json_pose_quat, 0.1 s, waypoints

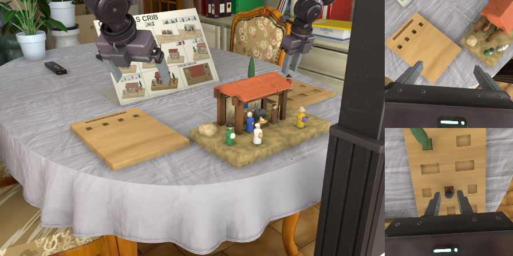R 396 -318 864, 26 0 -97, -1 -100 0, 35. L 277 316 991, 30 -44 -85, -83 -56 0, 110. Base. Camera -487 718 1252, 74 -52 -42, -58 -81 -2
{"right": {"position": [0.396, -0.318, 0.864], "rotation": [0.001, 0.992, -0.006, 0.129], "gripper": 0.035}, "left": {"position": [0.277, 0.316, 0.991], "rotation": [0.130, 0.850, -0.448, 0.244], "gripper": 0.110}, "base": [0.000, 0.000, 0.000]}

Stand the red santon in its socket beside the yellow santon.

{"right": {"position": [0.396, -0.318, 0.839], "rotation": [0.001, 0.992, -0.004, 0.128]}, "left": {"position": [0.278, 0.317, 0.991], "rotation": [0.126, 0.853, -0.443, 0.244]}}
